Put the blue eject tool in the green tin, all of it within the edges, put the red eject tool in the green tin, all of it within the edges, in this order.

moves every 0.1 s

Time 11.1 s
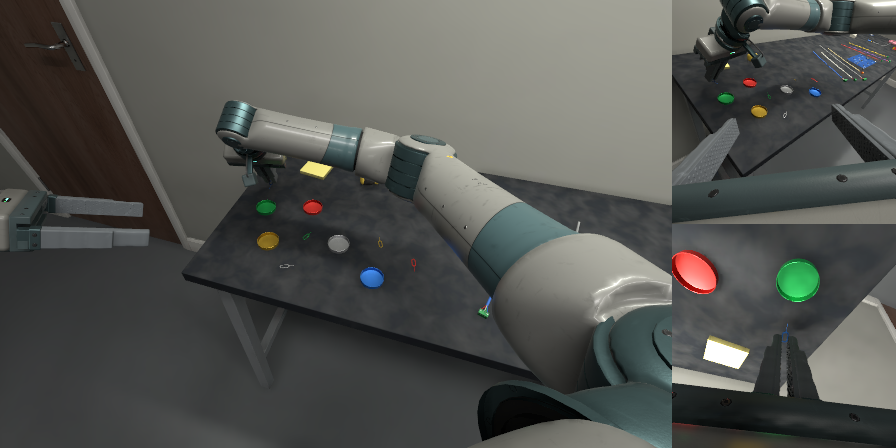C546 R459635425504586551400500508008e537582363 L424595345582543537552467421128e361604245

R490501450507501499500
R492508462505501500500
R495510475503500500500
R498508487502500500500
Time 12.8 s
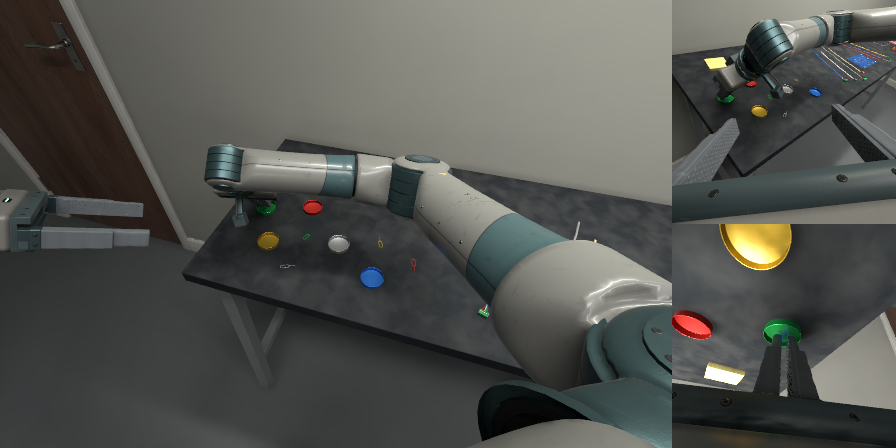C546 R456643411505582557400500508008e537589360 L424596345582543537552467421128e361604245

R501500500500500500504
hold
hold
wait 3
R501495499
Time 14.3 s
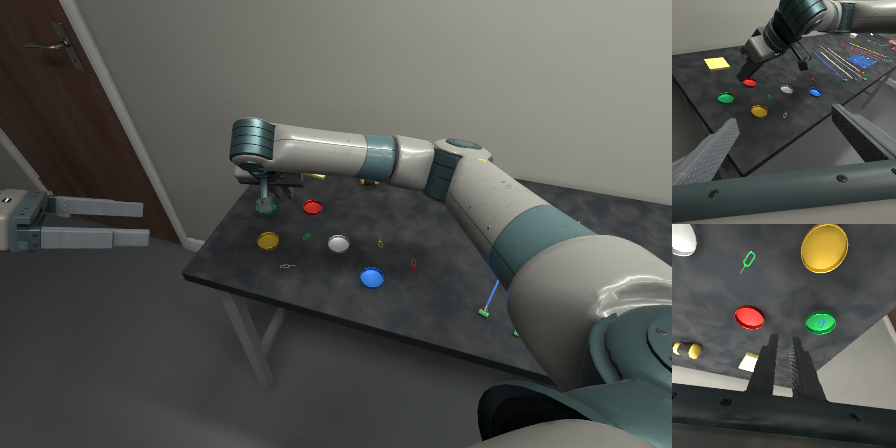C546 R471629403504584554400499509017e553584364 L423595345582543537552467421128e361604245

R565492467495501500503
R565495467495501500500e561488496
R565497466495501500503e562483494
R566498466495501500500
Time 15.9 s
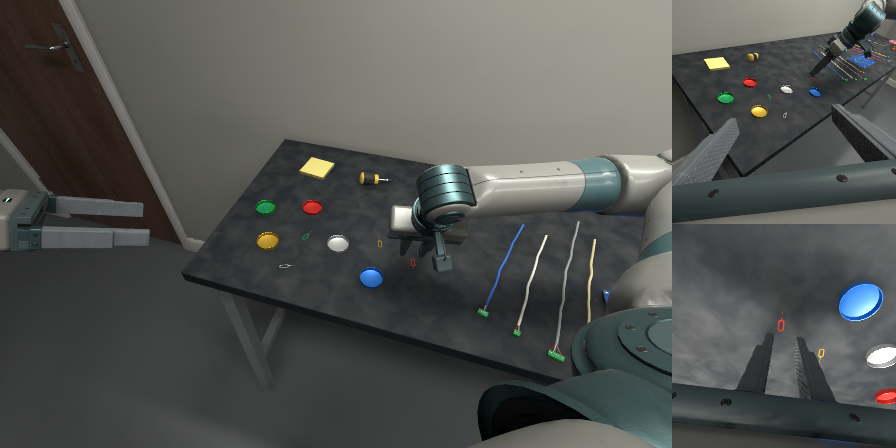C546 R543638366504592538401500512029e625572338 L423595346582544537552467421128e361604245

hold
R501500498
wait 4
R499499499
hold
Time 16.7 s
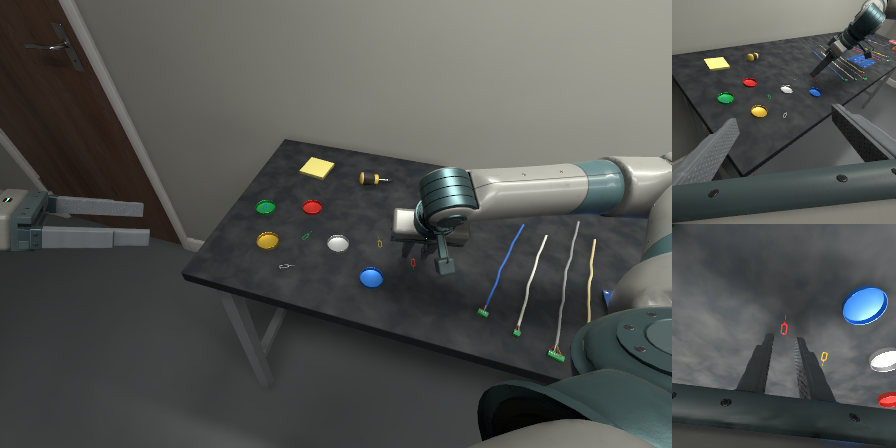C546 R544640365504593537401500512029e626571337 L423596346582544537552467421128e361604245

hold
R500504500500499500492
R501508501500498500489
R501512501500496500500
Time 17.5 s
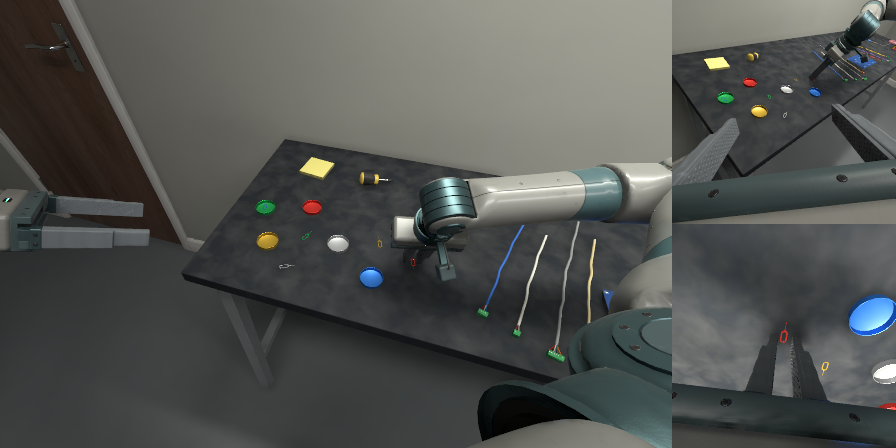C546 R544645366503593538400500508018e626573336 L423596346582544537552467421128e361604245

R500502499
hold
hold
R500502499500500500497
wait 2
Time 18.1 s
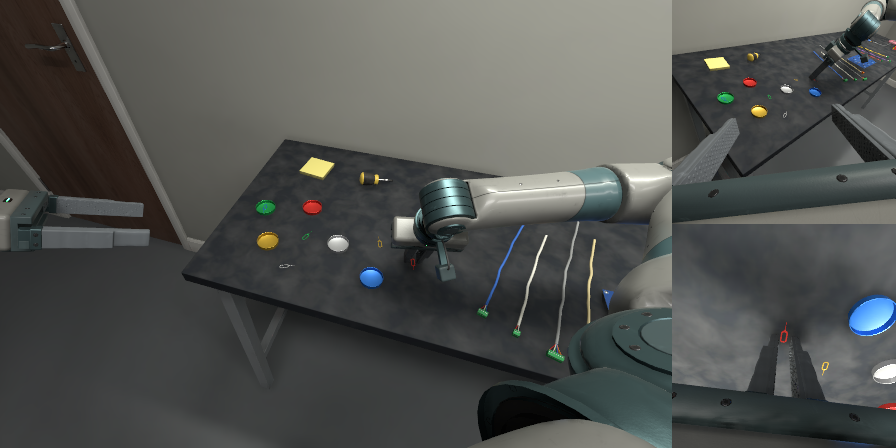C546 R544645366503593538400500508015e626573336 L423596346582544537552467421128e361604245

R500502499499500500497
hold
R500502499499500500497
hold
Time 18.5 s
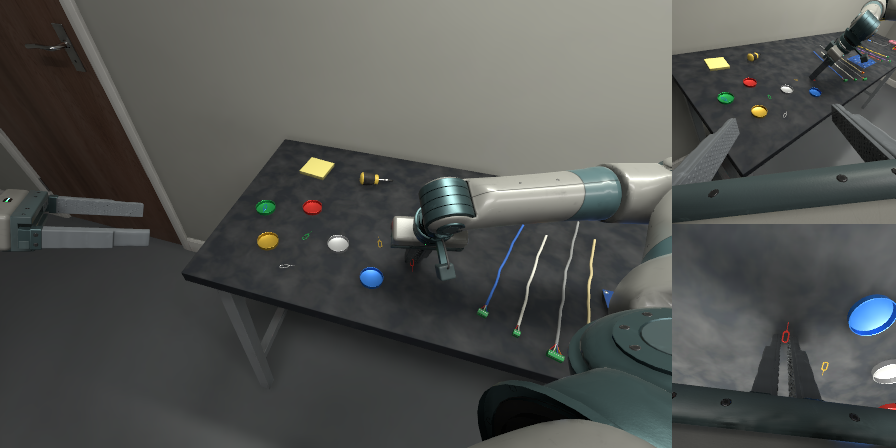C546 R544645366503593537400500508010e626573336 L423596346582543537552467421128e361604245

R500502499500500500497
hold
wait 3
R500497498
R500491499
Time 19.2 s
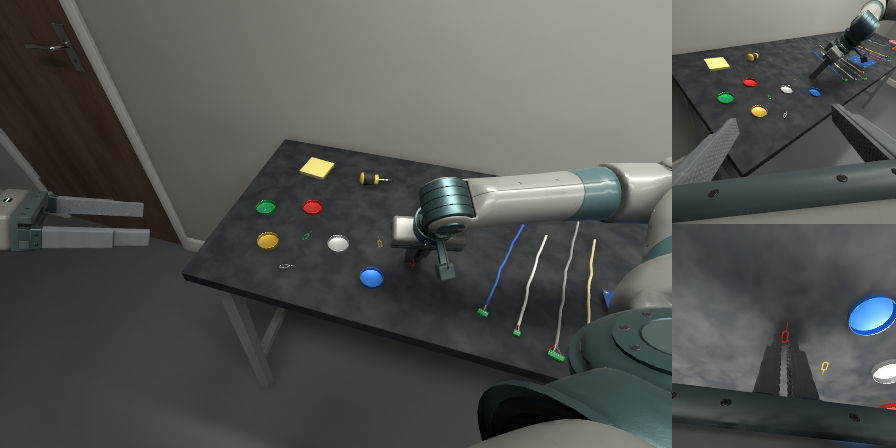C546 R544645366503593537400500508008e626573336 L423596346582544537552467421128e361604245

R497480503
R492470509501500500500
R479465519502500500500
R466467528503500500500
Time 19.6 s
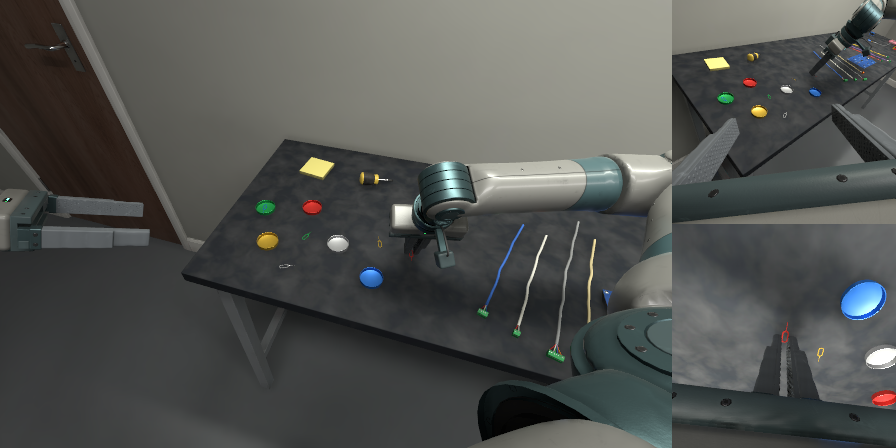C546 R542637369503593538400500508008e624571338 L423595346582544537552467421128e361604245

R454472534e451508537
R447478537503500499500e445512539
R442483537503500499500e439510539
R440487536504500500500e436513534
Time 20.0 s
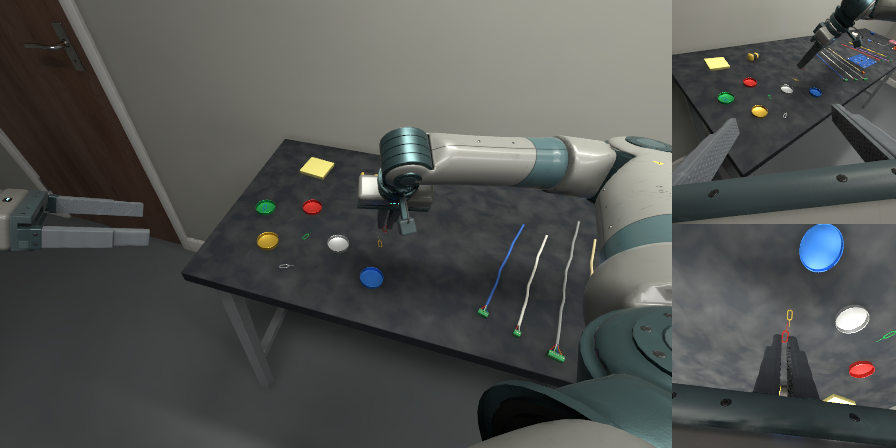C546 R526630380503592540400500508008e609574350 L423595346582544537552467422128e361604245

R438490534504500500500e435511531
R438492533504500500500
R437495531504500500500
R436496530504500500500
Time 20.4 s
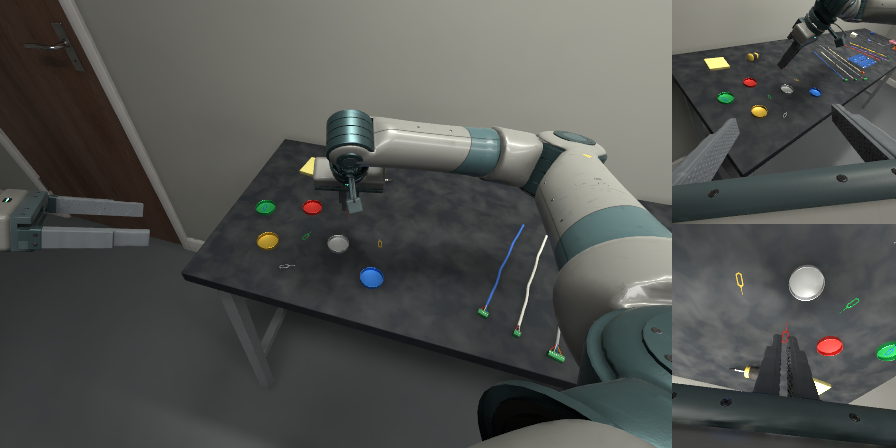C546 R507627391504590543400500508008e588578359 L423596346582544537552467422128e361604245

R435498529504500500500
R435499528504500500500
R434502527504500500500e434503510
R434505526504500500500e434501507
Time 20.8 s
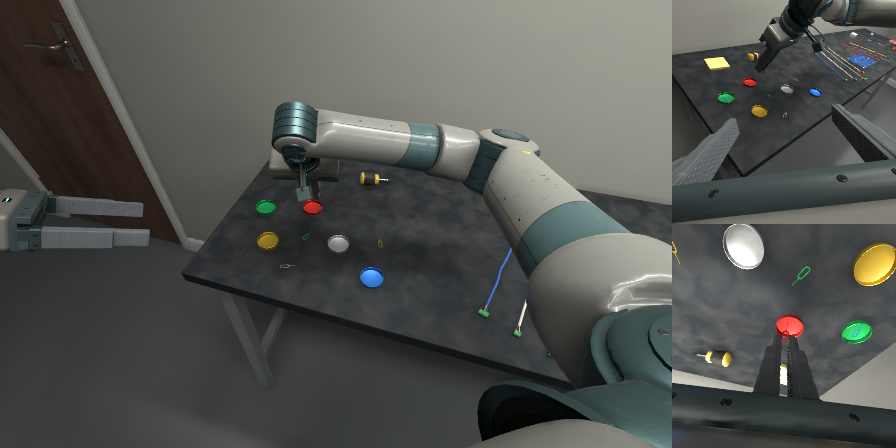C546 R486627401505589546400501508008e566579364 L423596345582544537552467422128e361604245

R435509524505500501500e435503503
R438514522505499501500e438506499
R447519517505499501500e447508496
R458521513
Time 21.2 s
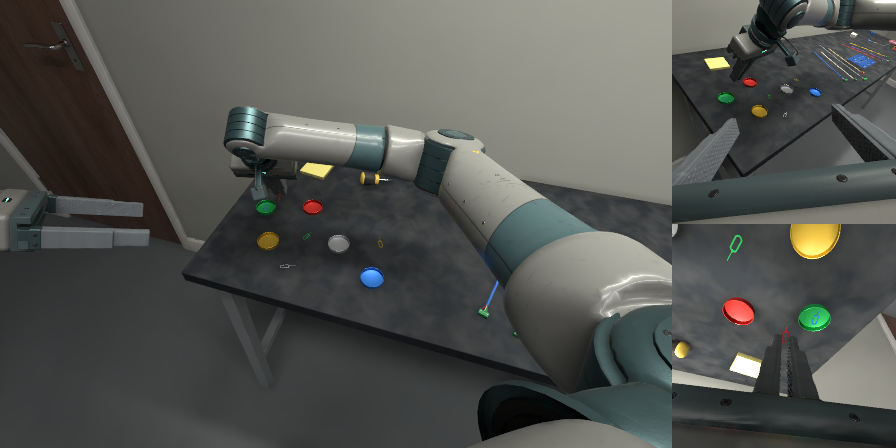C546 R465631408505587549400501508008e547580364 L424596345582544537552467422128e361604245

R472520508503500500500
R483516504
R492510502
hold
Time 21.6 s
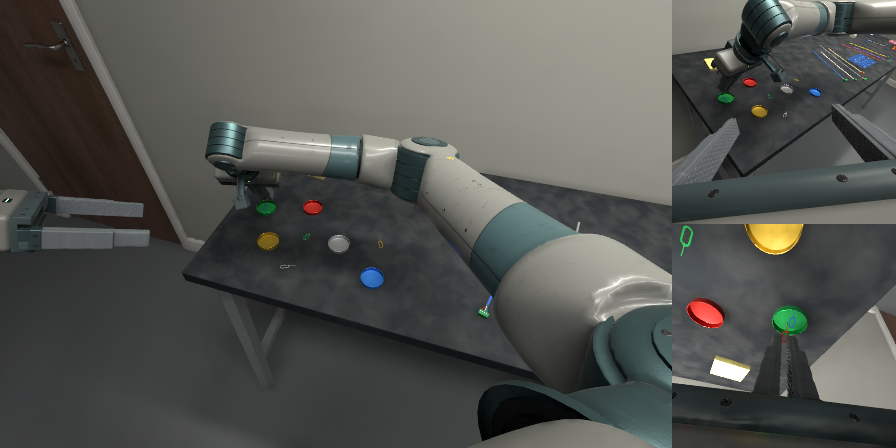C546 R458637411505586551400501508008e539583363 L424596345582543537552467421128e362604245

hold
hold
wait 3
R502499499
hold
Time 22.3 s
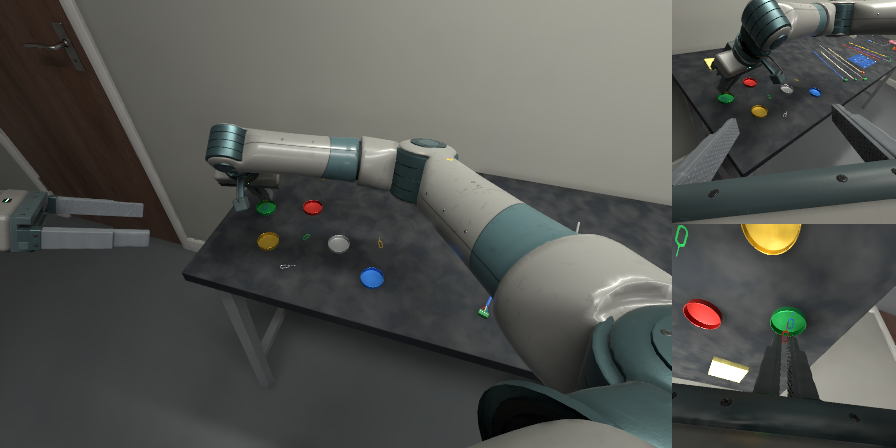C546 R458638411505586552400500508008e539583363 L423596345582543537552467421128e361604245

hold
hold
R502501499
R502504499
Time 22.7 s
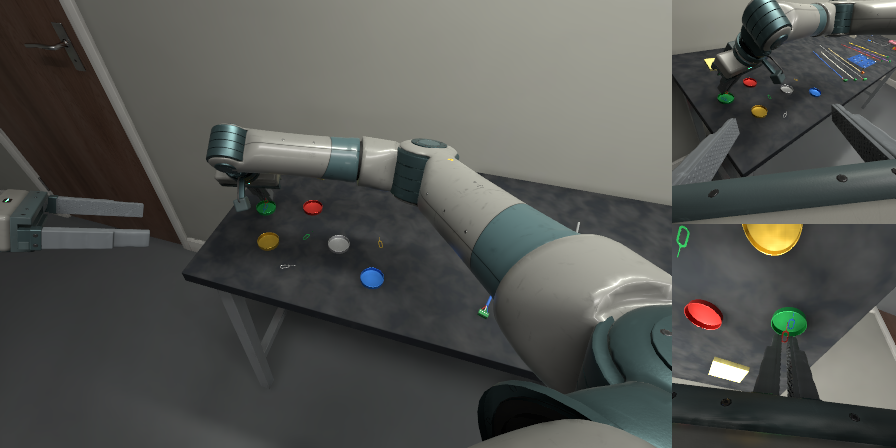C546 R458638411505586552400500508008e539583363 L424596345582543537552467421128e361604245

R502508499
R502511499
R501511499
R501509499
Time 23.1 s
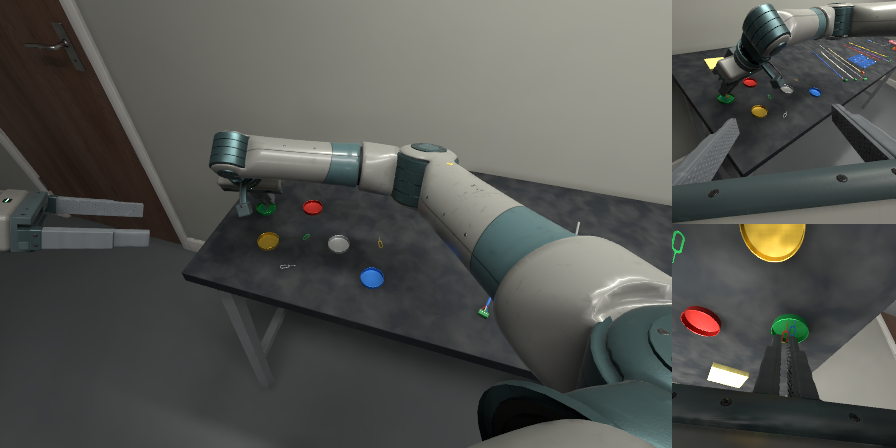C546 R458641411505586552400501508008e539585362 L424596345582543537552467421128e361604245

R500506499
hold
R501502499
R501500499501500500504
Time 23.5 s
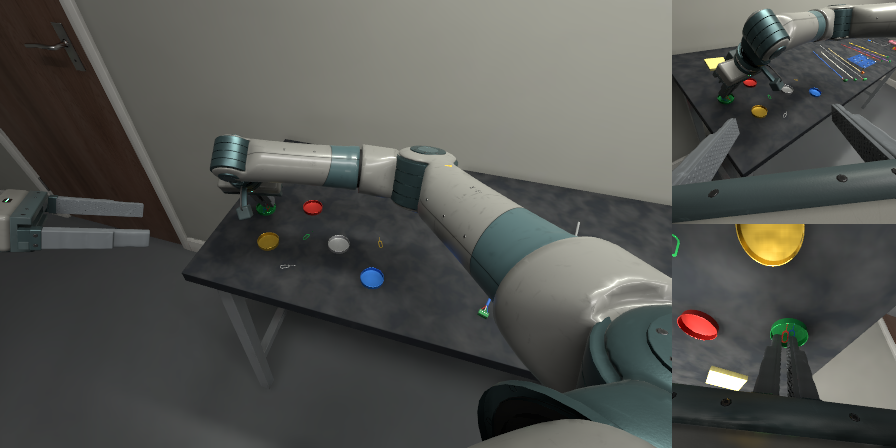C546 R458643411505586552400501508008e539586362 L424596345582543537552467421128e361604245

hold
hold
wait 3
R501493500
R501485499
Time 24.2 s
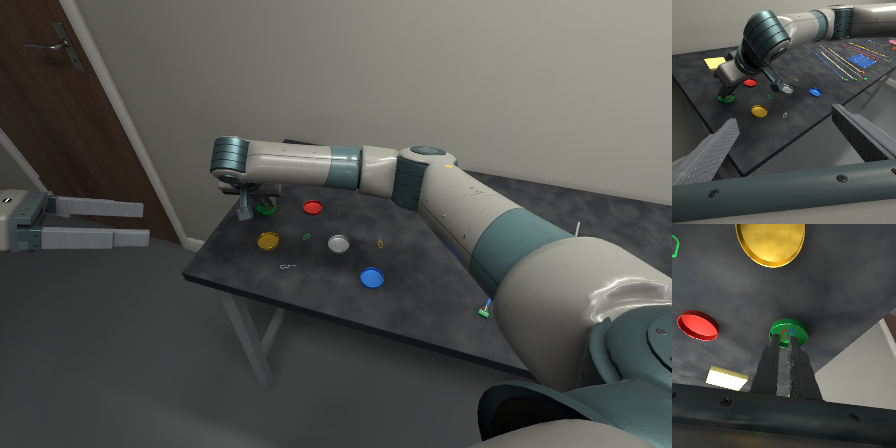C546 R458643411505585552400501508012e539586362 L423596345582543537552467421128e361604245

R501471497
R502458492500500501513e502479507
R506449481
R509446469500500500540
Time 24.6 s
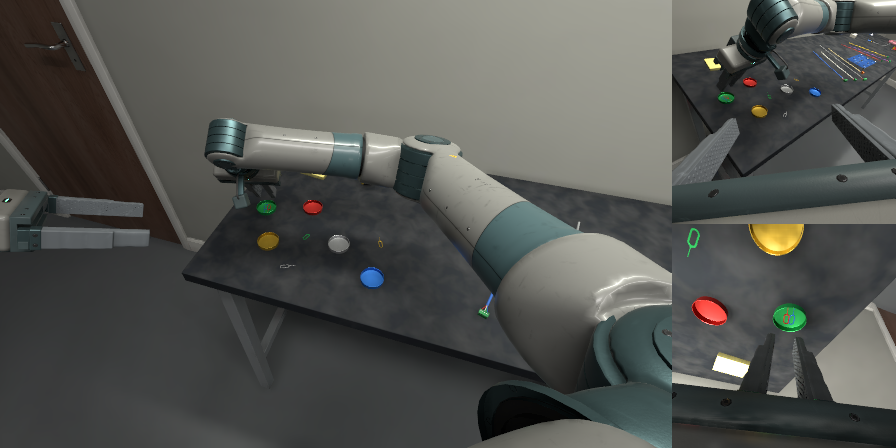C546 R458634409504585552400500508025e540581364 L424596345582543537552467421128e361604245

R511451460499500500540e506479506
R511459458500500500540e507472507
R510471464499500499540e505473506
R509482473500500499534e503476505
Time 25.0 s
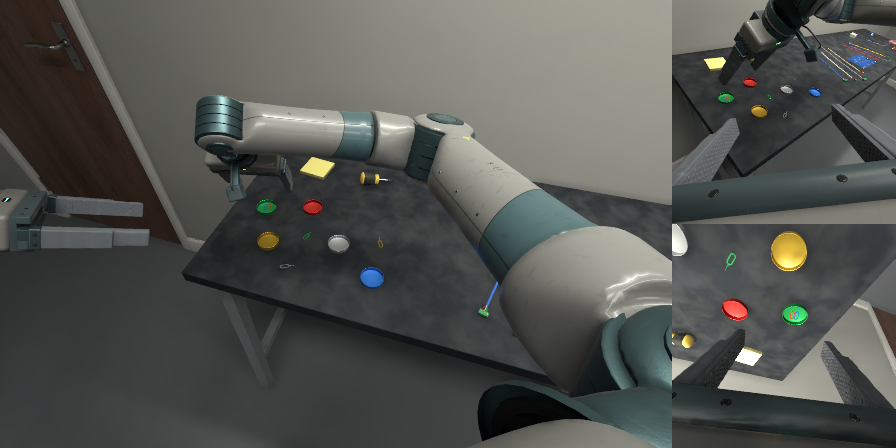C546 R461618396503585553400499508105e543573366 L423595345582543537552467421128e361604245

R506491484e499488502
Re499495501
hold
hold
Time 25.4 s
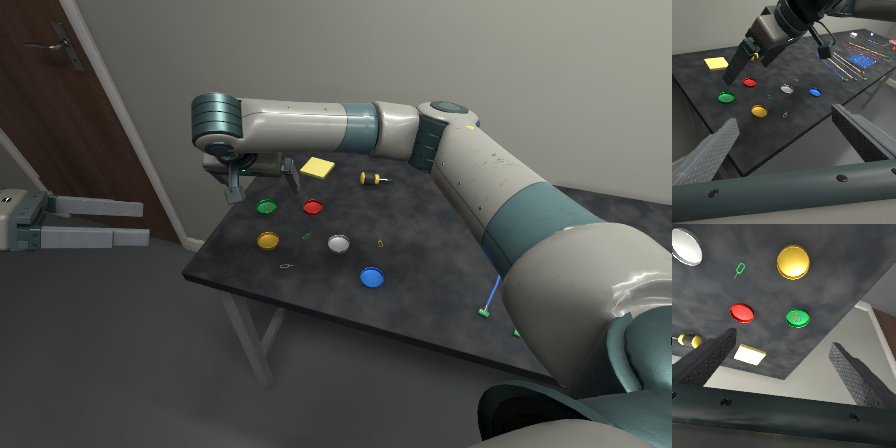C546 R463615393504585553400500508128e544569367 L423595345582543537552467421128e361604245

hold
hold
hold
R501499499
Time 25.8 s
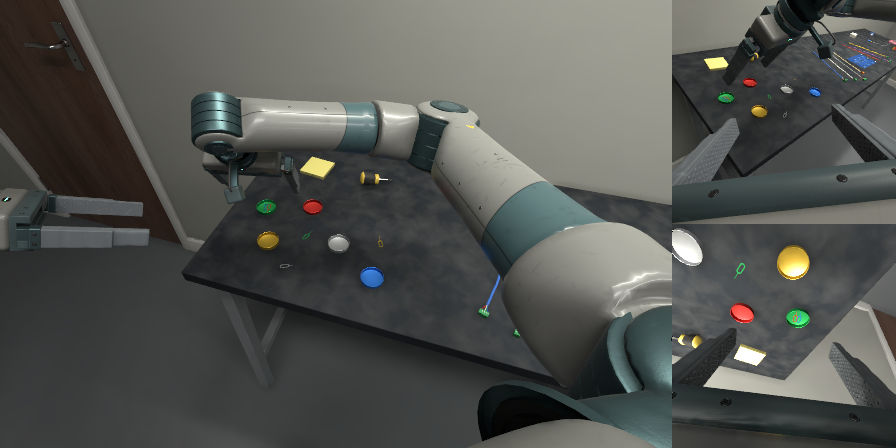C546 R463615393504585552400500508128e544569367 L424595345582543537552467421128e361604245

hold
hold
hold
hold
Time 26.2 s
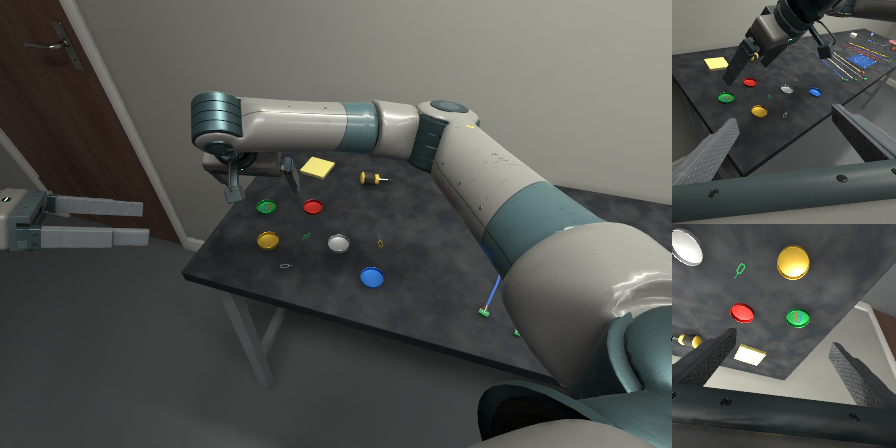C546 R463615392504585552400500508128e544569367 L423595345582543537552467421128e361604245

done
